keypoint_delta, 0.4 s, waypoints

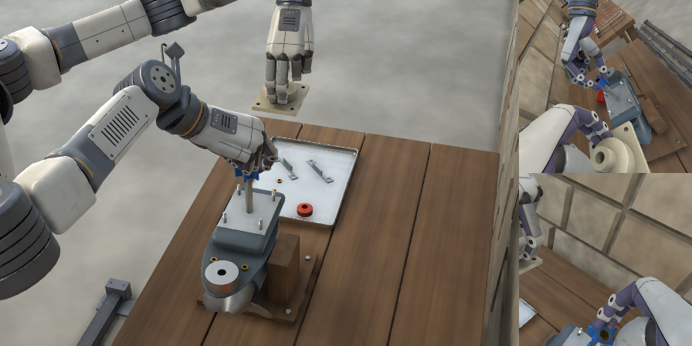R -35 713 928, 14 95 29, 99 -12 -10, 14, tips 15 30 125, 24 56 126, 6 62 126, -10 43 56, -22 42 51. L 19 690 1107, 0 100 0, 16 0 99, 51, tips 15 -13 124, 24 -78 125, 6 -79 125, -10 -43 56, -22 -42 51. Base. Camera 1012, -2 62 78, 100 3 0

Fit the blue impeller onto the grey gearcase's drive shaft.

R500507500513499498486503501t500513497i499495498m500492497r500500500l501499501 L500500499496499486503500516t501487499i500505500m500505499r500501500l500500500 B500500500
